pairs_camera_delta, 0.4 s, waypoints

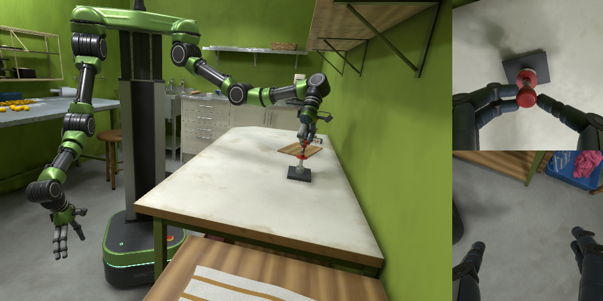R -567 350 933, 21 98 8, 7 6 -100, 126, tips 0 -75 146, 12 74 147, -12 74 147. L 303 -22 987, -7 95 30, -57 21 -79, 21, tips 0 20 129, 12 -20 130, -12 -18 130. Base. Camera 1236, 7 -95 -30

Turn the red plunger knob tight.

R: position x=+0 y=+0 z=+0 rotation rx=+0.0 ry=+0.0 rz=-0.1 | L: position x=+0 y=+0 z=+0 rotation rx=+0.8 ry=-9.3 rz=-2.8 grip=-2 thumb thumb_x=+0 thumb_y=-1 thumb_z=-1 index index_x=+0 index_y=+2 index_z=-1 middle middle_x=+0 middle_y=+0 middle_z=-1 | base forward=+0 left=+0 turn_left=+0.0
